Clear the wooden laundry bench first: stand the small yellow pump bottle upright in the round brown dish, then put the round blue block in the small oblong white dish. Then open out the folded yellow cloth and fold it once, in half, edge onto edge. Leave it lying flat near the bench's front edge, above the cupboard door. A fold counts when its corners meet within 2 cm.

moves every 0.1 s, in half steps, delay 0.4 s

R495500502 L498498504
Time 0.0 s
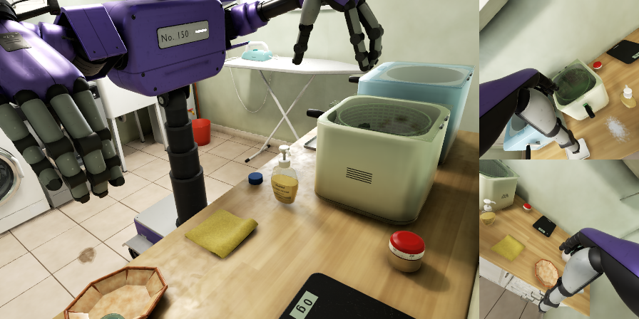C529 R423562374500600500577500436168t526482716i537682718m507683719r478684713l451681680e282493447 L558548477500600500422500563168t526519716i537318718m507317719r478316713l451319680e582502606

hold
Ri502500500m501500500r500482502l500496502
Ri503500500m502500500r501428488l503461511 L497498501
Ri504500500m503500500r503398448l510407492
Rm503500500r504414407l513395443
Rr503462421l509434421
Rr502493459l502483439
Rl500501477
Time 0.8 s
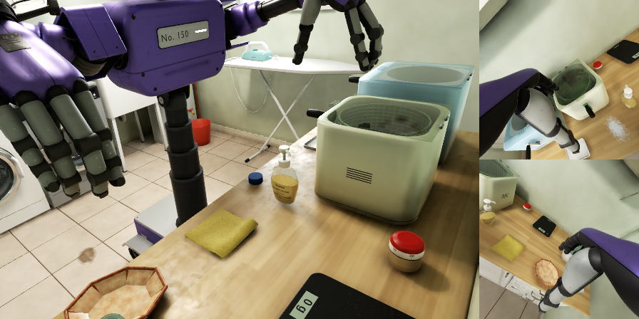C529 R423562374500600500577500437168t526482716i539682718m508683719r478631709l453654689e282494447 L558548477500600500422500563168t526519716i537318718m507317719r478316713l451319680e582502606

R497498503t500501500i500498501m500499500r501500497l501502491
R505498509500496500500t500509502i500488501m500491500l501502495
R517500516498490499500t500514502i500486501m500488500
R531504524496484498500t500514501i500489500m500488500e536524454
R542508530496480498500i501490499m500488500e540528449
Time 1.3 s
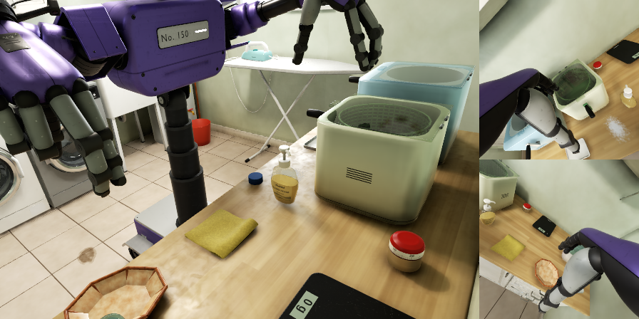C529 R423562374500600500577500437168t526481716i541682718m511683719r483570618l462567609e282494447 L558548476500600500422500563168t526519716i537318718m507317719r478316713l451319680e582502606

R545506533497478497500i500489500m500488500e544532447
R546508534500478496500i500489500m500488500e543530448
R546508534498476495500t500503498i500487500m500488500e546524452
R549510533499476493500t500510500i500489500m500488500
R554508533499476493500t500512500i500489500m500488500
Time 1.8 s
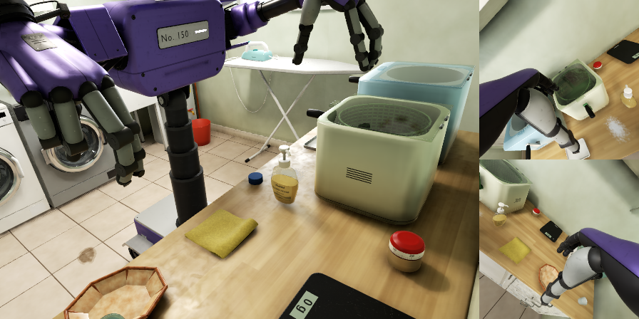C529 R431563379500600498585499447139t526499721i541662719m511666719r483570616l463569605e285497443 L558548477500600500422500563168t526519716i537318718m507317719r478316713l451319680e582502606

R554508533499476493500t500511500i500488500m500488500
R555508535497478490500t500511500i500488500m500488500
R554508537498478488500t500511500i500488500m500488500
R553508535498476488500t500511500i500488500m500488500
R554508533498476488500t500511500i500495500m500488500
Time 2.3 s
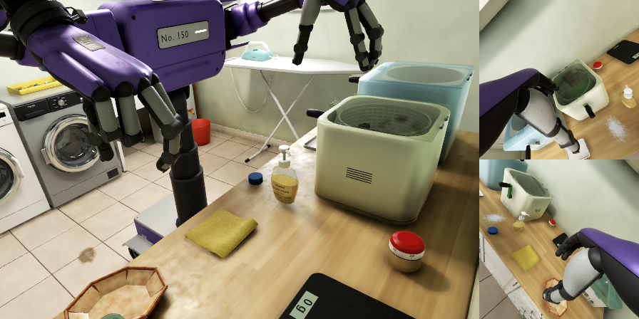C529 R446566387500600497595499469111t526508718i541644720m511646719r483570616l463569605e293501434 L558548476500600500422500563168t526519716i537318718m507317719r478316713l451319680e582502606

R554508533499478491500t500511500i500495500m500495500
R551506534499478491500t500511500i500497500m500496500
R553506535498478488500t500511500
R553508535498478488500t500503499i500497499m500497499r500501499l500500499
R551508534499478491500t501514498i499492499m500492498r500501496l501500496
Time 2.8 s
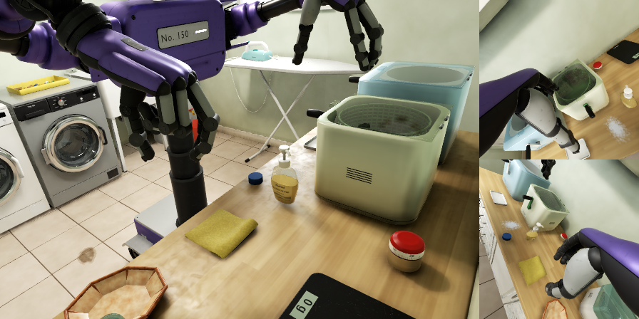C529 R462569396503600495600496492076t526525718i541628720m511627719r483570616l463569605e304495429 L558548476500600500422500563168t526519716i537318718m507317719r478316713l451319680e582502606

R554508533499478491500t500502500i500499500m500499500r499500500l501500500
R554508533499476491500t501513498i500495499m500495499r499500498l501500498
R553508535499476491500t499497501i501504501m500504501r500500502l500500502
R553508535499478491500r500500501
R553508535499478491500
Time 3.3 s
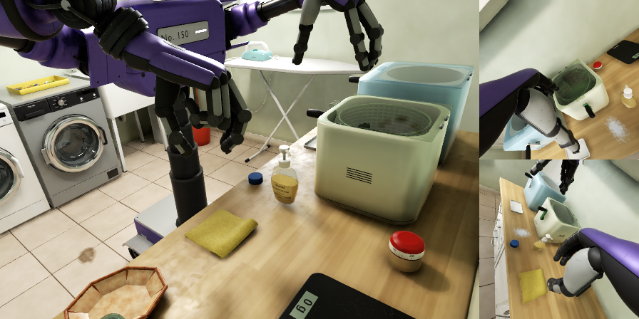C529 R478571405507600494599494514053t527541717i541620719m511620718r483571614l463569602e318489424 L558548476500600500422500563168t526519716i537318718m507317719r478316713l451319680e582502606

R554508533499478493500
R554508533499478493500i500501500
R554508533499478493500
R553508535499478493500
R552508532499478493500
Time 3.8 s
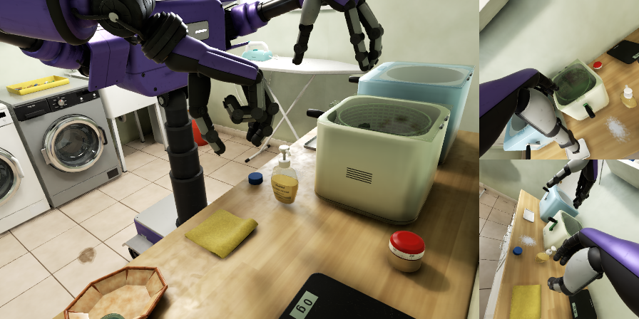C529 R493574413511599494592492537057t526540718i542623720m511624719r483570615l463569604e334488419 L558548477500600500422500563168t526519716i537318718m507317719r478316713l451319680e582502606

R550508531499480493500
R542506528500482494500
R530504521500488494500
R516502513500494496500
hold
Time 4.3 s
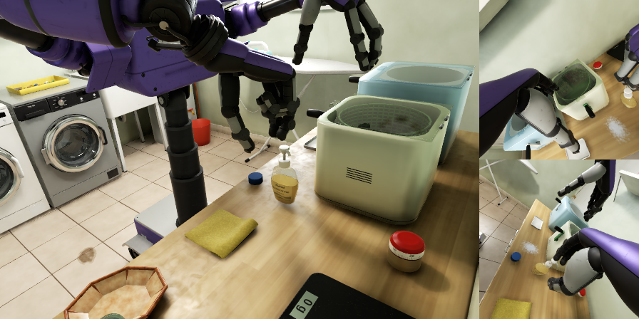C529 R508577422514599495581492557058t526540718i542624720m511624719r483570615l463569604e351488414 L558548477500600500422500563168t526519716i537318718m507317719r478316713l451319680e582502606

R499498502502500496500
R497498501
hold
R506508507502500501500
R516524513505500504500
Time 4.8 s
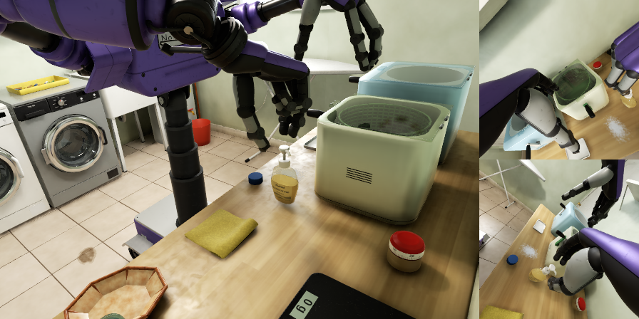C529 R515578426516599496576490564058t526540718i542624720m511624719r483570616l463569604e360490413 L558548477500600500422500563168t526519716i537318718m507317719r478316713l451319680e582502606

R522544515505500504500
R520556515503500503500e564522492
R511558509502500501500e554530490
R502558505e539536488
R497562503e533538488
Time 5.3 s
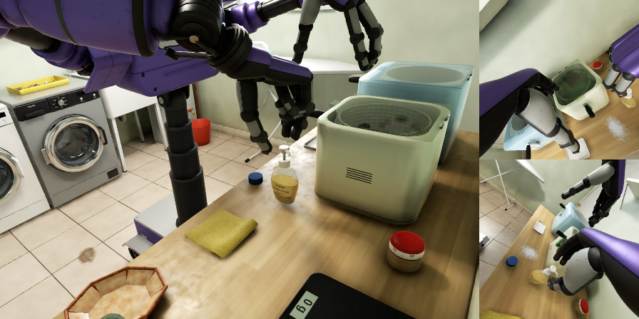C529 R517582427515599499576489564058t526540718i542624720m511624719r483570616l463569604e363492412 L558547477500600500422500563168t526519716i537318718m507317719r478316713l451319680e582502606

R497564503
R498558504
R498550504
R499530502
hold
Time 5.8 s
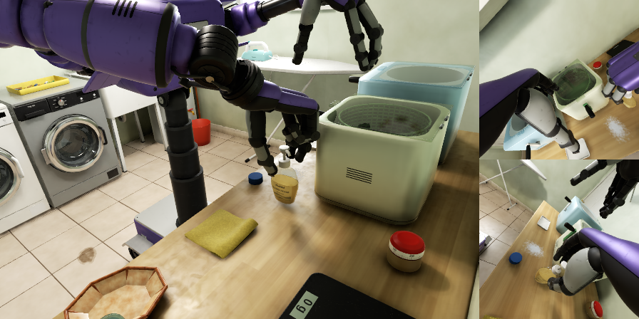C529 R520599429513599500576490564058t526540718i542624720m511624719r483570616l463569604e370496410 L558548476500600500422500563168t526519716i537318718m507317719r478316713l451319680e582502606

R497496501
hold
hold
hold
hold
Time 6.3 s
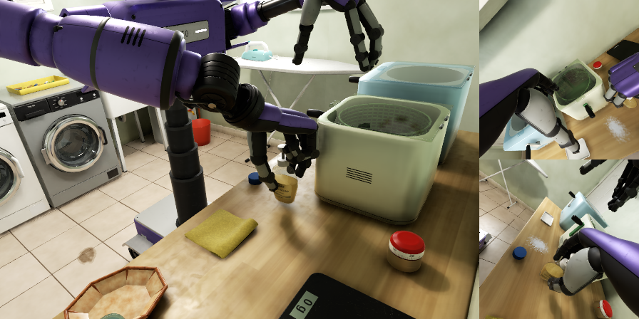C529 R520609429514599500576489564058t526540718i542624720m511624719r483570616l463569604e371502409 L558548476500600500422500563168t526519716i537318718m507317719r478316713l451319680e582502606

R497496503
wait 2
Rt500501500i500498500
Rt500510500i500490500m500491500
Rt500512500i500487500m500489500
Rt500512500i500487500m500488500
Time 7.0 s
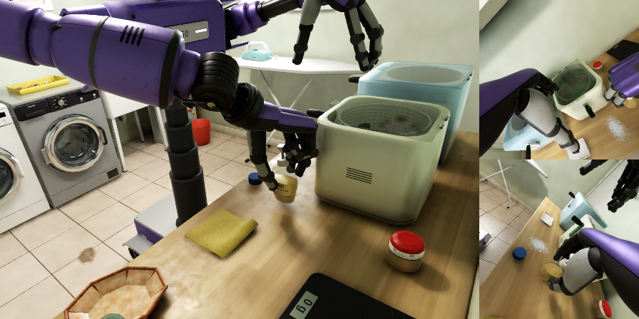C529 R520609429514599500576489564058t526540718i542624720m511624719r483570616l463569604e371501409 L558548477500600500422500563168t526519716i537318718m507317719r478316713l451319680e582502606

Rt500498500i500486500m500488500
Rt500503499i499498499m500499499
Rt501513497i499498498m500498498r500501496l501500496
Rt502524494i499498497m500498497r500500495
Rt502522494i499493497m500494497r500500495l501501495
Rt502520495i498489497m500490496r500500495l501501496
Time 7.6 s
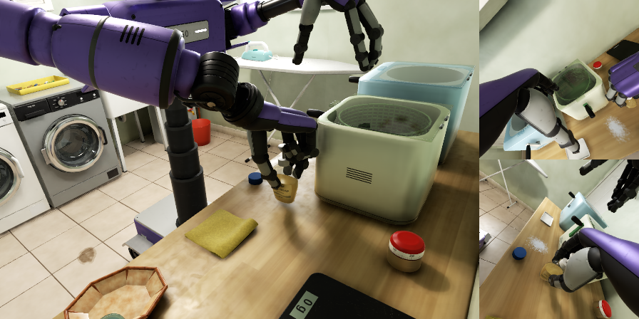C529 R520608429514599500576489564038t526547718i542610721m511613720r483570616l463569604e371501409 L558548477500600500422500563168t526519716i537318718m507317719r478316713l451319680e582502606

R497496503r500501495l501501496
Rr500501495l501501496
Rt501513497i499492498m500493498r500501495l500501496
Rr500501495l500501496
R493480497r499501495l500501496
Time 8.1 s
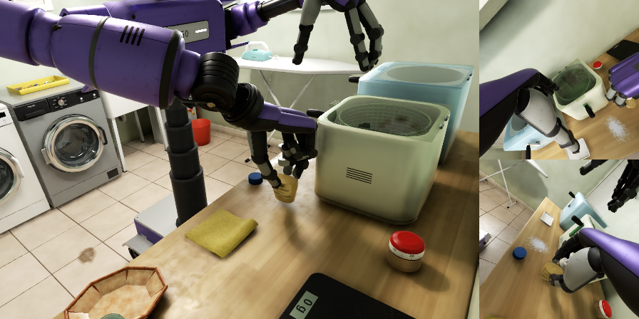C529 R520609429514599500576489564036t527551717i542612719m511614719r483570610l463570599e371502409 L558548477500600500422500563168t526519716i537318718m507317719r478316713l451319680e582502606

R484454491r499501496l500501496
R468432478500506500500t501514496r499502497l500501497
R448426464502512501500t501510498i499495499m499496499l500501498
R433444447502518501500t500504499m500498499r500503498
R421470433499526502500t500505499m500496499e441492508
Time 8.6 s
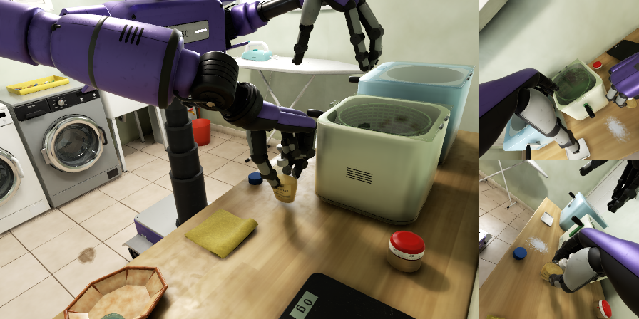C529 R519608429514599500576489564035t526551717i542610719m511613719r483572602l462571592e370501409 L558548476500600500422500563168t526519716i537318718m507317719r478316713l451319680e582502606

R416492431500530504500t500506498i500497499m500495498e440494510
R416496431500530504500t500507498e444500510
R415496428500530504500t500510498i499494499m499492498e448502511
R415496428498532504500
R415498428498532506500t500510497m500491497
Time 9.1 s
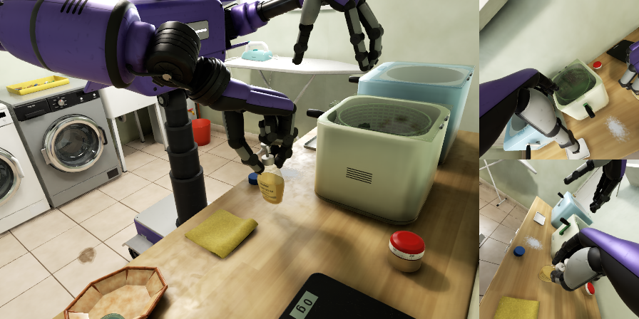C529 R505593417515599498584488552018t527562715i540604718m511609718r483575598l461573589e350497411 L558548476500600500422500563168t526519716i537318718m507317719r478316713l451319680e582502606

R415496428497530507500t500512497i500494499m500491497
R415496428499530508500
R414496430499532508500m500491497
R414496430497530507500t500513496i499494498m500490496
R414494430497530507500t500514496m500489496
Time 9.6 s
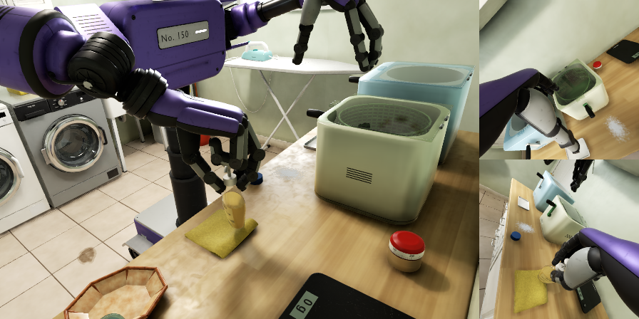C529 R483593398516599495596486524016t527563715i540602718m510607718r483575598l461573589e323501417 L558548476500600501422499563168t526519716i537318718m507317719r478316713l451319680e582502606

R414494435499528508500
R417496440498526510500
R417496444498524510500
R425494452498522510500e498516499
R431494459499520508500e503508499
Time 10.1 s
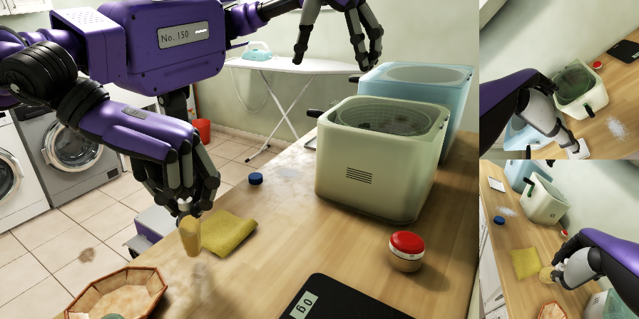C529 R462593378514599492599486495015t527563716i541600718m511607718r483575598l461573589e302515423 L558548477500600501422499563168t526519716i537318718m507317719r478316713l451319680e582502606

R437498463499518508500e500476500
R437510463499518508500e493464501
R435524463500520506500e490466503
R450542475501514509500e495460496
R479546487499506508500e498442488
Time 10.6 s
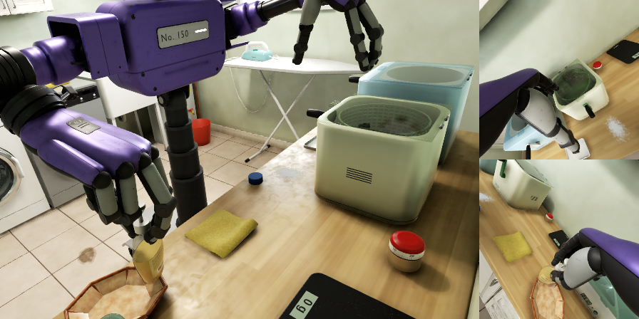C529 R446593363511599490595487473015t527562716i541600718m511606719r483575598l461573589e295547427 L558548476500600500422500563168t526519716i537318718m507317719r478316713l451319680e582502606

R499536502e501426481
hold
R499518508
hold
hold
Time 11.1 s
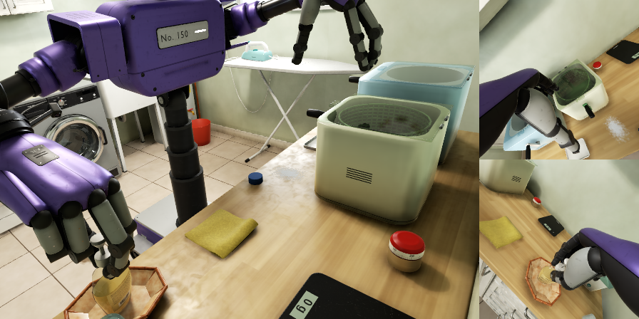C529 R433600353509599489590487458013t526563716i541600718m511606719r483575598l461573589e293566432 L558548476500600500422500563168t526519716i537318718m507317719r478316713l451319680e582502606

R499510508t501507498i500498499m500495498
R499504508t500501500i500500501m500499500
R499502508t500499500i500501500m500501500
R499502508t500497500i500503500m500503500
R499502508500500500500t500496500i500504500m500504500
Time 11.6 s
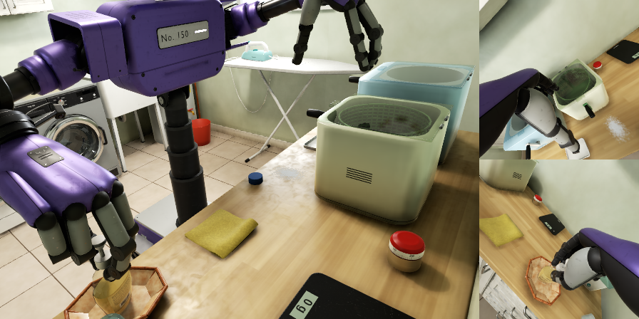C529 R433600353506599488590489458013t526563716i541600718m511606719r483575598l461573589e293562431 L558548477500600500422500563168t526519716i537318718m507317719r478316713l451319680e582502606

Rt500491501i500512501m500508500r500499503l500499503
Rt500480501i500519501m500516500r500494506l502495505
Rt500483501i500517501m500512500r500497510l501498507
Rr500499506l501499505 Li501500500r500503500
Ri500504500r500500504l501499509 Li502500500m501500500r500534500l501514507
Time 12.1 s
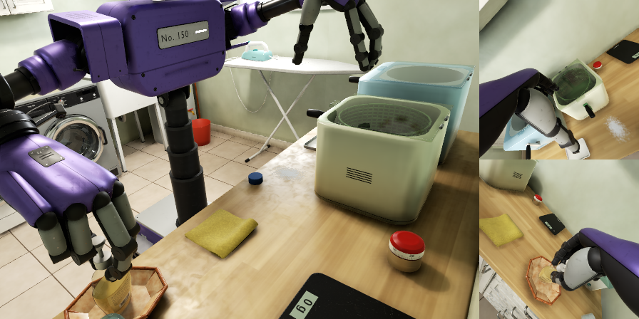C529 R433601353506599488590490458020t526560716i541603718m511609719r483575598l461573589e293562431 L558548477500600500422500563168t526519716i537318718m507317719r478316713l451319680e582502606

Rr500500504 Li504500500m503500500r501589476l506562509
Rm500501500l501499506 Lm504500500r504606424l512605475
Rr500500504 Lr503569409l510591430
Rr500500504 Lr502522439l506543419
Rr500500504 Lr501501481l500506453
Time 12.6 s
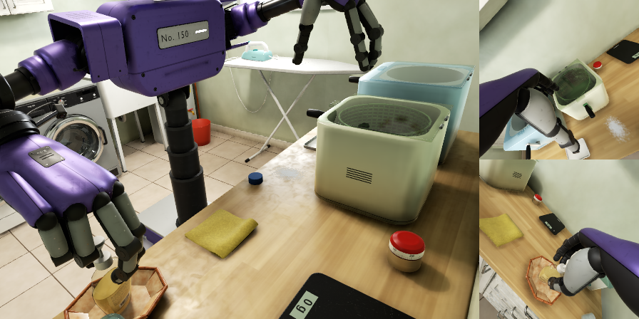C529 R433601353506599488590490458056t526541717i541623719m511624719r483571608l462569598e293562431 L558548476500600500422500563168t526518716i538318718m507317719r478326713l451322682e582502606

Rl500500501 Lr501500496l500499484
R500496506 L495500502t500496501i501507501m500504500r501499493l501499495
R500484506 L487504501500506500500t500488502i501515501m500512500
R500466506l501500500 L476508501500512500500i500514500m500512500
R501448509 L464514498498516499500t500487500i500511500m500512500
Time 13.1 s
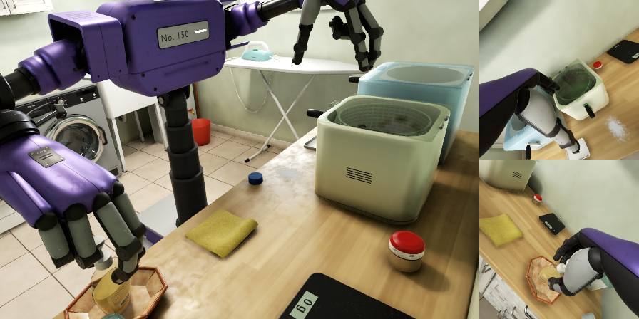C529 R433601353506599488590490458058t526540717i541624719m511624719r483571614l463568604e293562431 L558548477500600500422500563168t526519716i541318718m511317719r482431622l462432609e582502606

R503438510 L455518494498518499500t500490500i500512500m500512500
R501432509 L450522495500522500500t500490499i500513500m500512500
R501432507 L449522492499524502500t500489500i500512500m500512500
R507434516502500501500 L449522492499522502500t499489500i500512500m500512500
R514442525504504502500 L448522494499522502500t500488500i500512500m500512500e502528490
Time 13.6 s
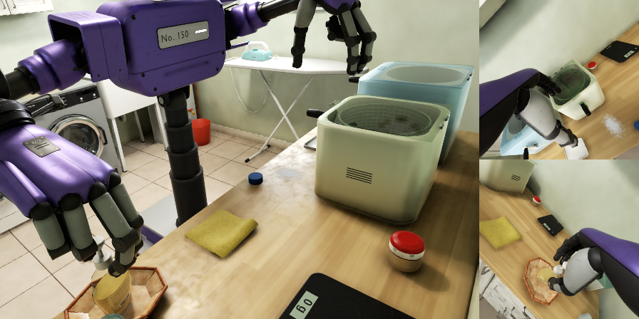C529 R433595353506599488590490458058t526540717i541624719m511624719r483571615l463568604e293560430 L553550476500600500427500569147t527505718i541334719m511330719r483430616l463431604e582504606

R521464539506506502500 L448524494499522502500t500490500i500512500m500512500
R531486552507508503500e515350495 L454526492499522502500t500490500i500512500m500512500
R536502556508510501500e526362495 L454532490499524502500t500490500i500512500m500512500
R539506557506510500500 L455534488499524502500t500490500i500511500m500512500
R537506556506510500500 L456536491499522502500t500490500i500505500m500512500
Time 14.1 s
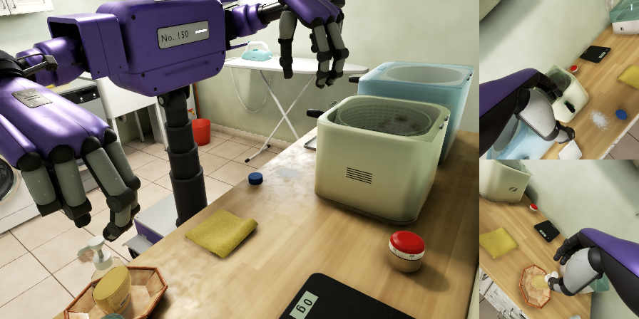C529 R435577355504599490590492456058t526540717i541624719m511624719r483571615l463568604e294543426 L540557473501600500444500583109t526488718i541355719m511350719r483430616l463431604e582508604

R537512558507508499500 L456538491498522504500t500490500i500504500m500505500
R537520556505506498500 L460544486497522503500t500497500i500501500m501500500
R536528554503506497500 L463550485497522501500t500494499i500506499m500504499r500500498l500500498
R534532555502506496500 L463552485499522502500t500498500i500501500m500503500r499500500l500501500
R532534554502504496500 L463552485499522502500t500496500r500500501e498548488
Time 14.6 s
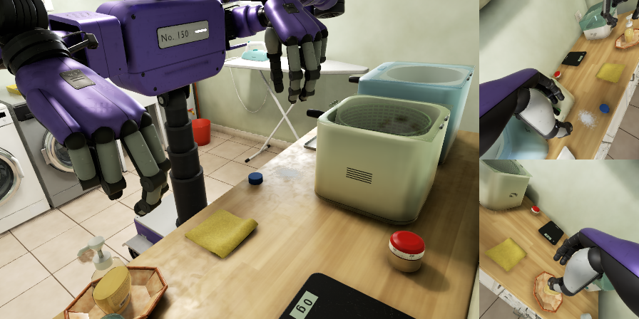C529 R445576369499600497585499447058t526540717i541624719m511624719r483571615l463568604e298514426 L527566470501600501464499593074t526472718i541372719m511370719r483430616l463431604e582515601

R533538552502504496500 L466552484497522503500t501490499i500503500m500504499r500499499l501500499
R533540550502504496500 L466554482497522503500t500498500i500499500m500499500r500499500l501500500
R533542552502504496500 L468558483497522501500m500499500
R532538550502504496500t500499500 L467556484497520501500r500500501
R531538550502504496500 L466554484497520503500
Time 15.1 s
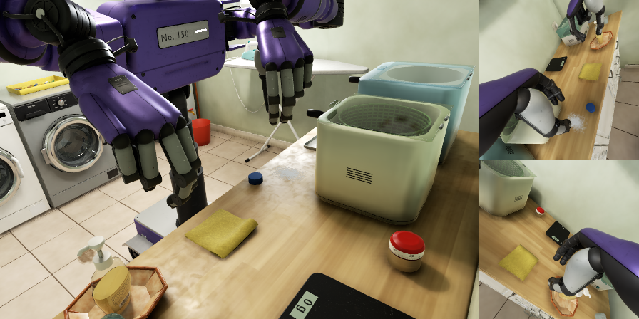C529 R456583383498600499581501442058t526540717i541624719m511624719r483571615l463568604e306500426 L517580466501600502486498599063t526464718i541375719m511374719r482430615l462432604e581525597

R533538550502504496500 L468554483497522503500
R530538549501504498500 L469554485497520501500e490548487
R527536546501502498500 L471550486496518500500e491544490
R522528537502502496500 L477538488496514500500e492540493
R516518528 L483524493497508501500
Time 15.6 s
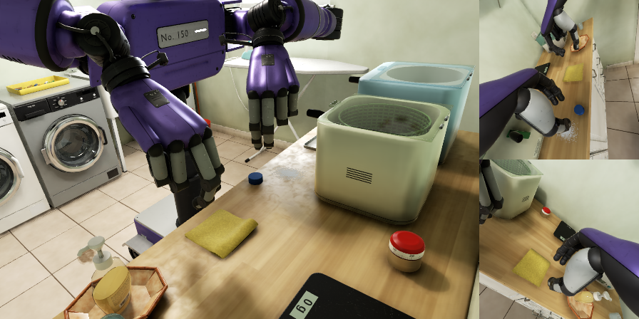C529 R465594396499600500578501437058t526540717i541624719m511625719r483571615l463568604e317490424 L508595461501600501508498600061t527462718i541374719m511374719r483430616l463432604e579536593

R507508516 L493510497497504503500
hold
hold
R498500504
R497500503500500500500
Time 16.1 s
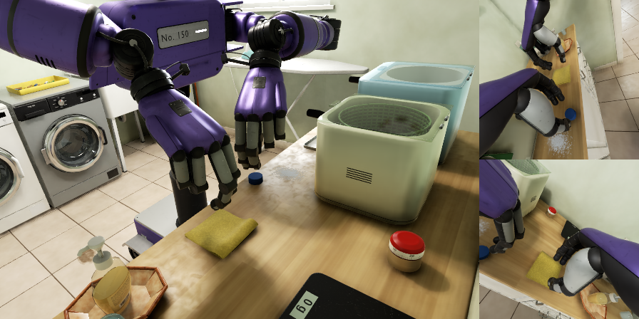C529 R473602405499600499575500434059t526540717i541624719m511625719r483571615l463568604e329485421 L501607457501600501524499597062t527462718i541374719m511374719r483430616l463432604e576543589

hold
L497498503
hold
R497498501
hold
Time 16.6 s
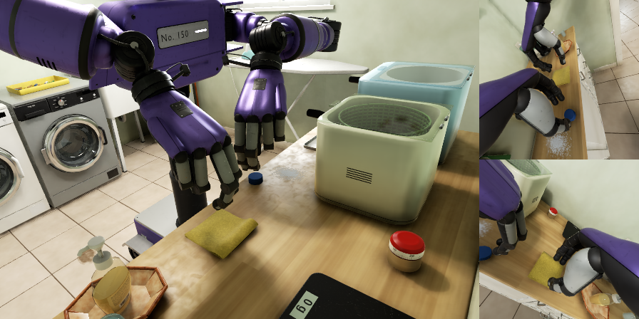C529 R473603406500600500576500434059t526540717i541624719m511625719r483571615l463568604e329485421 L501608456500600500525500597062t527462718i541374719m511374719r483430616l463432604e577545590

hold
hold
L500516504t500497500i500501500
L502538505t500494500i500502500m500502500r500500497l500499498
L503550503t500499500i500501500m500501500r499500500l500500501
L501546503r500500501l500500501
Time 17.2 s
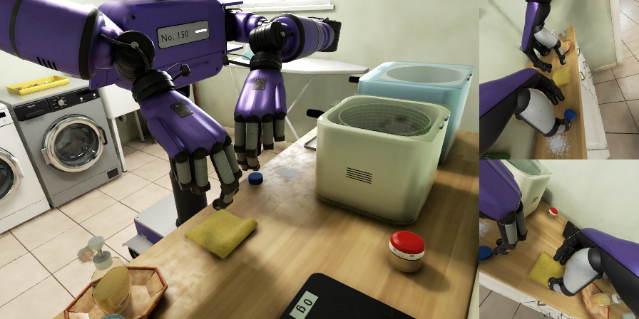C529 R473603406500600500576500435059t526540717i541624719m511625719r483571615l463568604e329485421 L501608456500600500524500597062t527462718i541374719m511374719r483430616l463432604e577545590

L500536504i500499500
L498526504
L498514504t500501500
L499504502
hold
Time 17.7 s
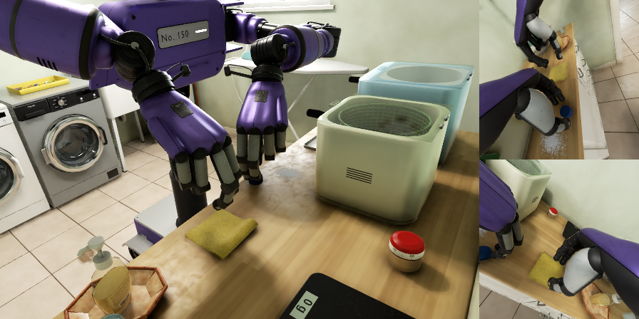C529 R473603406500600500576500435059t526540717i541624719m511625719r483571615l463568604e329485421 L502617457500600500525500597058t526460718i541376719m511375719r482430615l462432604e577551591

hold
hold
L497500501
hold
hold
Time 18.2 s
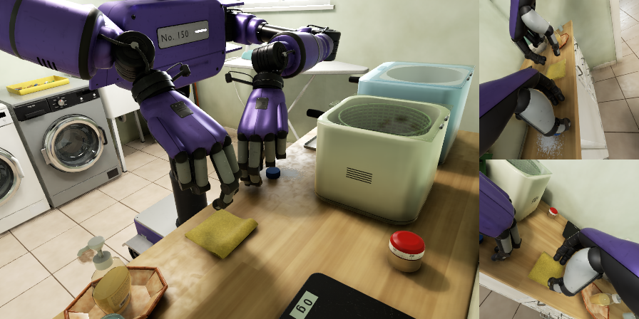C529 R473603406500600500576500435059t526540717i541624719m511625719r483571615l463568604e329485421 L502621457500600500525500597060t526461718i541375719m511375719r483430616l462432604e577554592

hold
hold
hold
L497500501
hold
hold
